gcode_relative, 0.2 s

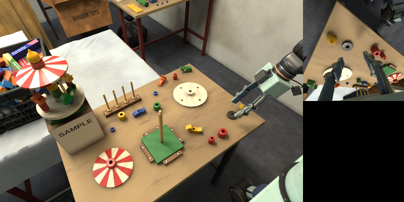R 342 -167 80, 28 37 -89, -78 63 2, 62. Base. Camera 105 330 656, 59 -31 -75, -53 -85 -7

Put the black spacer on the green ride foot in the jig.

G91 G1 X4.1 Y-2.4 Z3.1 A0.0 B-0.6 C4.1 S62.0
